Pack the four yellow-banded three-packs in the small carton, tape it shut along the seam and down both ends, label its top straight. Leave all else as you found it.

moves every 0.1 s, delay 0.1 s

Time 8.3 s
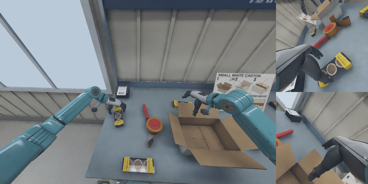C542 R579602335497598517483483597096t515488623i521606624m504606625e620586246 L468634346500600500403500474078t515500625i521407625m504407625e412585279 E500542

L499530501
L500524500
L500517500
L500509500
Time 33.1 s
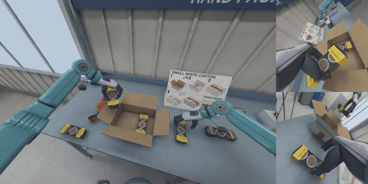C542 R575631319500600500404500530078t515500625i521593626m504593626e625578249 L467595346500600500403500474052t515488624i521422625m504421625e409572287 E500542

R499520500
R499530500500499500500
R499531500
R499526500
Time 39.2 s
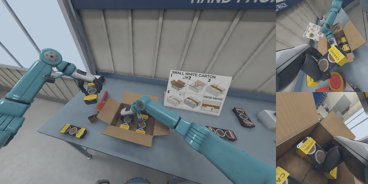C542 R486642335500600501403500525052t515512624i522578625m504579626e564589284 L440585346500600500403500474052t514488624i520422625m504421626e397565281 E500542

R500507500t503533493i499479496m500488497
Rt502532493i499480496 Lt503469494i500520496
Rt502531493
Rt502530494i499481496m500489497
hold
R500500500t501515498i500490499m500494499 Lt503467493m500511497
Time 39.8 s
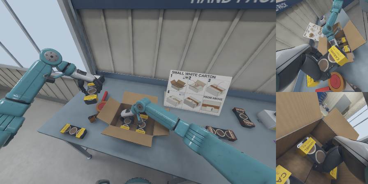C542 R486645335500600501403499525052t515512624i521579625m504579625e563590283 L440585346500600500403500474052t514489624i521422625m504421626e397565281 E500542

Rt500501500i501500500m501500500
Rt500499500i500501500m500501500
Rt500499500i500502500m500502500
Rt500499500i500502500m500502500 Lt503466492i500521495m500512497
Rt500498500i500503500m500503500
Rt500493500i500508500m500508500
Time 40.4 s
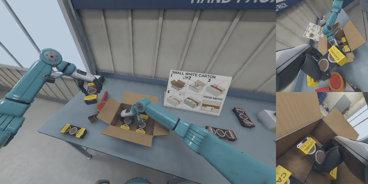C542 R486645335500600501403499525057t515509624i521581625m504581626e563590283 L440585346500600500403500474052t514488624i521422625m504421625e397565281 E500542

Rt500490500i500512500m500512500
Rt500493500i500509500
hold
Lt503467493
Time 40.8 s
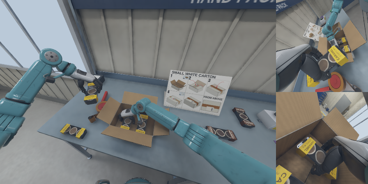C542 R486645335500600501403499525077t515500624i521592626m504592626e563590283 L440585346500600500403500474052t514488624i521422625m504421625e397565281 E500542

hold
R500493500t500501500
R500482500
R500469500
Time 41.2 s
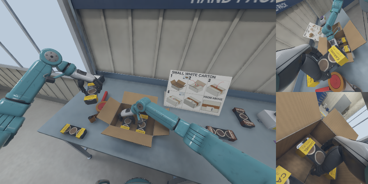C542 R485643335500600501403499525079t515500624i521593626m504594626e563590283 L440585346500600500403500474052t515489624i521422625m504421625e397565281 E500542

R500460500
R503454499 L510506498500503500500
R507452498 L527517493500509500500
R517457495 L541526490500513500500
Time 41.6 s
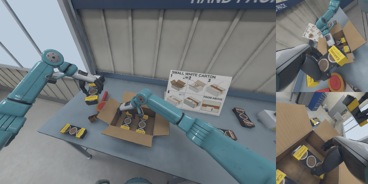C542 R486626334500600502403499525078t515500624i521593626m504594626e566586287 L443587345500600500403500477052t515489624i521422625m504421625e397566282 E500542

R530467491 L545529489500514500500
R540475489 L545529489500514500500
R544481487 L545528489500514500500t504467493
R546483486 L545528489500514500500
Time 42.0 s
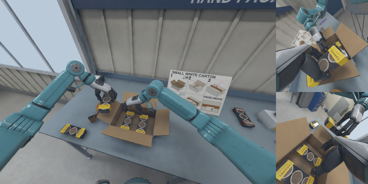C542 R499612331500600502403499525078t515500624i521593626m504594626e578584287 L461599340500600500400500498052t515489624i521422625m504421625e405573284 E500542

R547485486 L545529489500514500500
R547485486 L545529488500514500500
R547485486e541489485 L545529489500514500500t503466492
R547484486 L535522491500511500500
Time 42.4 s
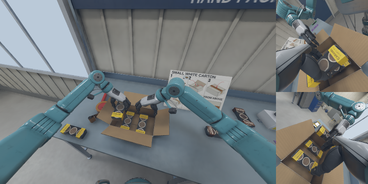C542 R519605325500600502403499525078t515500624i521593626m504594626e595582282 L480611336500600500402500518052t516489624i521422625m504422625e417578287 E500542

R547484487 L517511496
R536488489 L503502499
R517495494
Lt502467493
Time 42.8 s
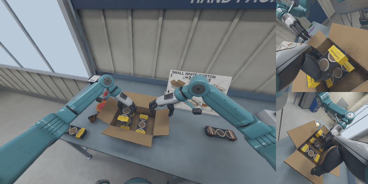C542 R535600320500600502403499525078t515500624i521593626m504594626e610577274 L487615334499600500403499525052t516488624i521422625m504422625e423580288 E500542

hold
R501500500
L500501500
R500500500 L499512500501501499500
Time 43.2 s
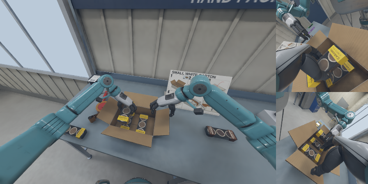C542 R536600320500600501403499525078t515500624i521593626m504594626e611577273 L487615334500600500403500525052t516489624i521422625m504422625e423580288 E500542

L499525501502501499500
L498532500
L499532500
L500530500
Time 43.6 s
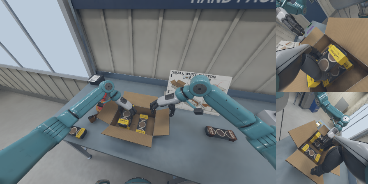C542 R536600320500600501403500525078t515500624i521593626m504594626e611577273 L486626334500600501403500526052t516489624i521422625m504422625e424583286 E500542

L500527500t501467493m501511497
L500521500
L500514500
hold
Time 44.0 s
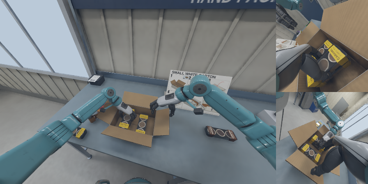C542 R535600320500600501403499525078t515500624i521593626m504594626e611577273 L486636334501600501403500526052t516489624i522422625m505421625e426587284 E500542

hold
L500500500
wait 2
Lt501483498i499511499m500506499
Lt501500500i500501500m500501500
Lt500501500i500499500m500499500
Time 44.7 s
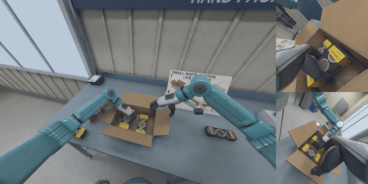C542 R535600320500600501403499525078t515500624i521593626m504594626e611577273 L487637334500600502403500526053t515489624i521422625m505421625e426587284 E500542

Lt500501500i500498500m500498500
Lt500501500i500498500m500497500
Lt500502500i500497500m500497500
Lt500506500i500492500m500492500
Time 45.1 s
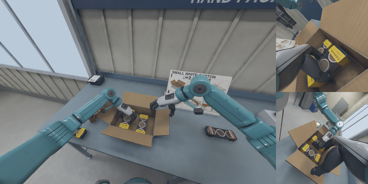C542 R535600320500600501403499525078t515500624i521593626m504594626e611577273 L487637334501600502403500526058t516492624i522419625m505419625e426587284 E500542

Lt499509500i500488500m500488500
Lm500491500
Lt500503500
hold
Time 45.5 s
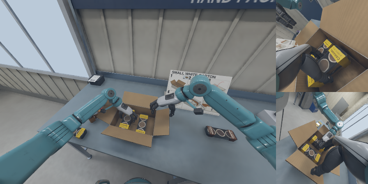C542 R535600320500600501403499525078t515500624i521593626m504594626e611577273 L487637334500600502403500526078t515500625i522407625m505407626e426587284 E500542

hold
L500493500
L500480500
L499466500
L498456500500499500500
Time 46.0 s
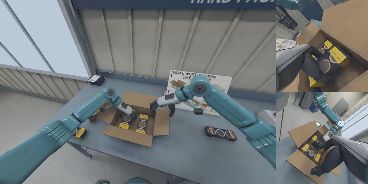C542 R535600320500600501403499525078t515500624i521593626m504594626e611577273 L486633334500600502403500526078t515500625i522407625m505407625e425586284 E500542

L492452499500495500500e483485505
L483453497500490500500
L474456495499486500500
L469460494499483500500
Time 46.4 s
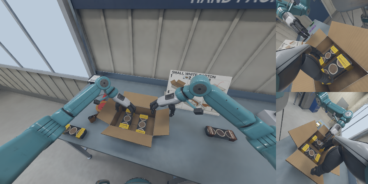C542 R535600320500600501403499525078t515500624i521593626m504594626e611577273 L483614334500600502402500519078t515500625i522407625m505407625e418581286 E500542

L467466494499482499500
L465473493499482499500
L463479493499481500500
L463483494499481500500
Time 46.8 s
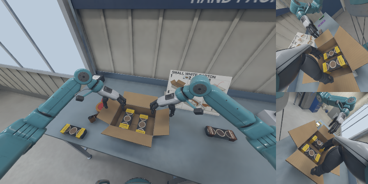C542 R535600320500600501403499525078t515500624i521593626m504594626e611577273 L469599331501600502400501493078t515500625i522407625m505407625e404577280 E500542

L462488494500481500500
L461492493500482500500
L461496493499482500500
L461498493499481500500
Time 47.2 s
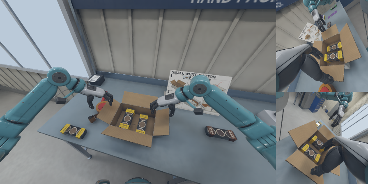C542 R535600320500600501403499525078t515500624i521593626m504594626e611577273 L453594328500600502406501466078t515500625i522407625m505407625e391575270 E500542

L461500493500481500500
L461502493500482500500
L461505493499482500500
L461509493499481500500
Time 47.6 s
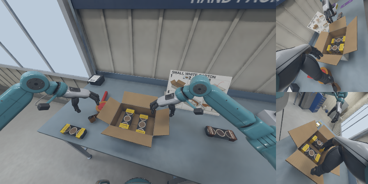C542 R535600320500600501403499525078t515500624i521593626m504594626e611577273 L437594325500600501419501442078t515500625i522407625m505407625e381570256 E500542

L462515493500481500500
L463522493500481500500
L464530493500482500500
L465537494500482501500
